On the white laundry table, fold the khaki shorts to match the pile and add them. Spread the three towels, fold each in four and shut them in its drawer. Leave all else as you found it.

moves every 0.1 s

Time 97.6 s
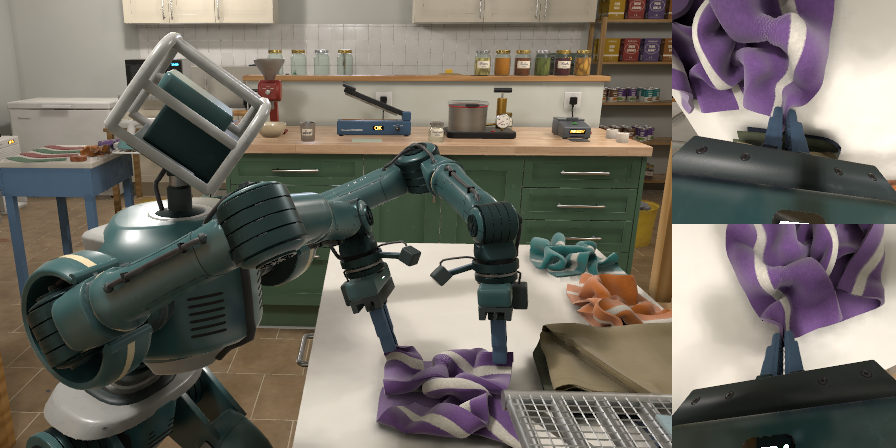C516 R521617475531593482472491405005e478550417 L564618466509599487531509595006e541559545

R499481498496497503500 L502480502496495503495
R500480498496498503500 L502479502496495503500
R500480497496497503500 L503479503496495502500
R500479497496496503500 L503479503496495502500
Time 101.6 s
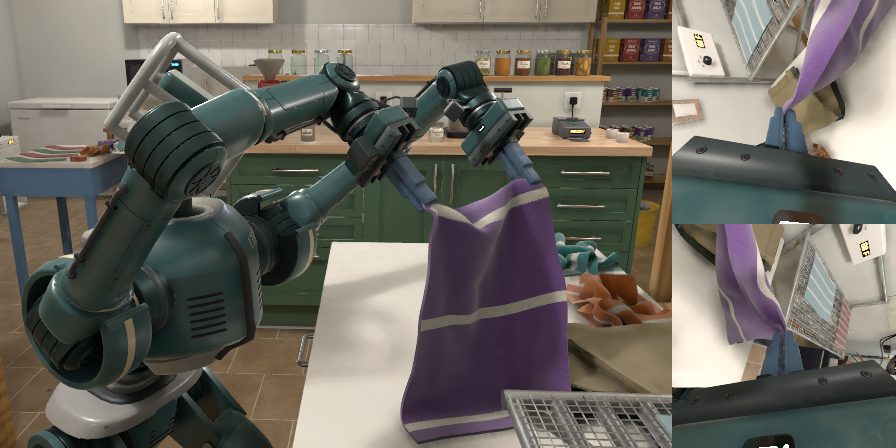C516 R530552448558566452538426445004e456528413 L574552479543567439462575555004e526552573

B481515524
B471522534
B467525539
B468525537
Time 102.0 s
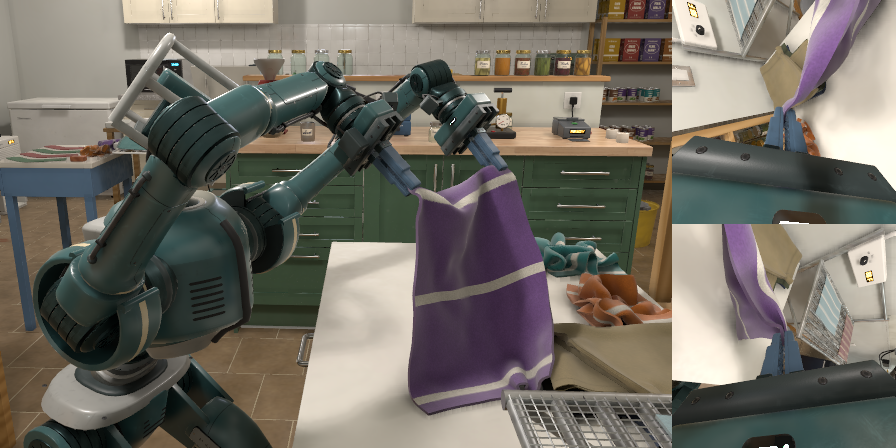C516 R527551474563565458544426450004e458528429 L567552510549566444457575550004e512552595

B475520530
R501500498500499500500 L501501499500499501500 B485512519
L501501498 B495504507
R501501497 B499503503
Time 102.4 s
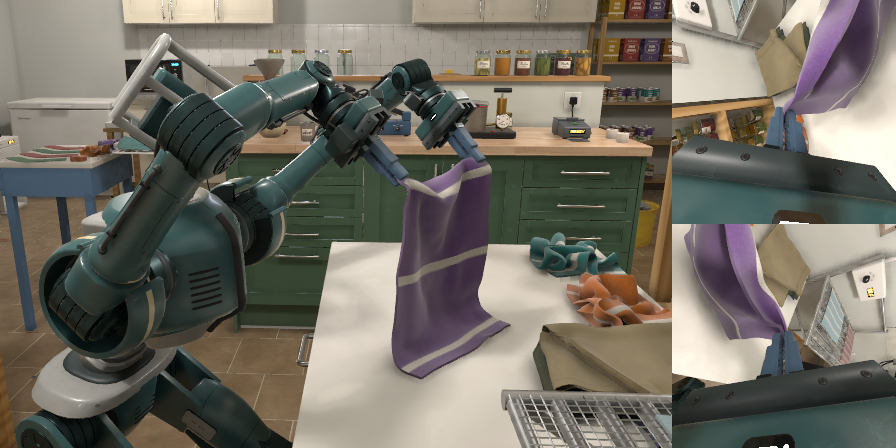C516 R525551486566565462546425452004e458528440 L564552523552566446454575548004e501552609

B499507506
B497514512
B495519516
B493524520
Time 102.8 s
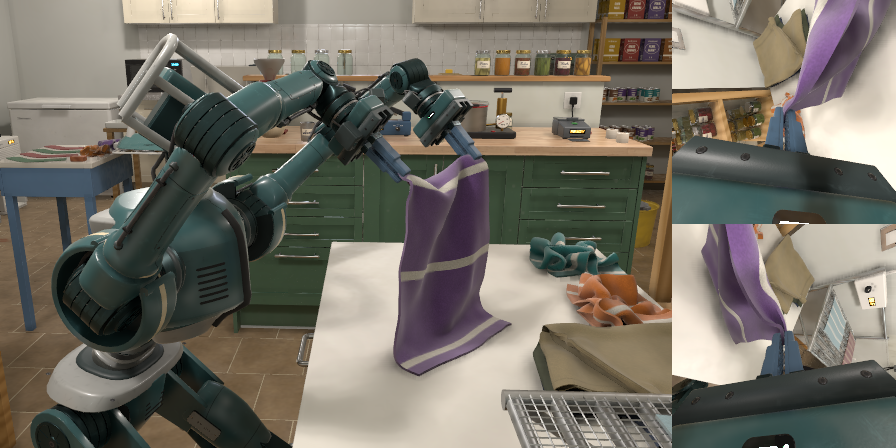C516 R527551494567565464548426454004e461528446 L564552533554567448452574546004e499552616

B492528524
B492530526
R500500501 B491532528
B490534530
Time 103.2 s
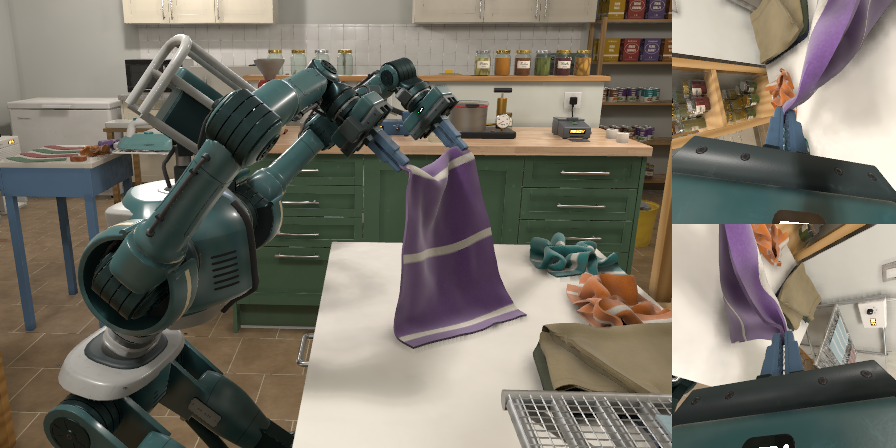C516 R529551516569565470552426457004e467528463 L563552558557567453448574542004e492552636

B490536531
B490536531
B490535530
B491533529
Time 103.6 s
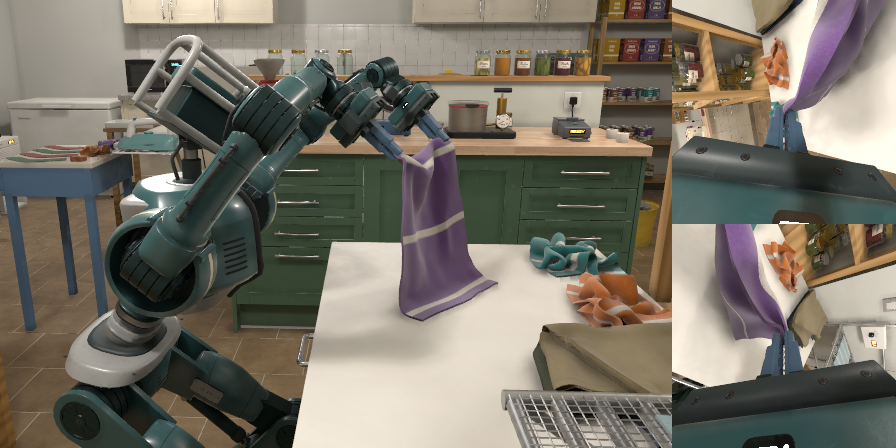C516 R529551546572565477556426463004e473528484 L559552591562567459444575537004e481552659

B491531527
B492529525
B493525522
B494521519
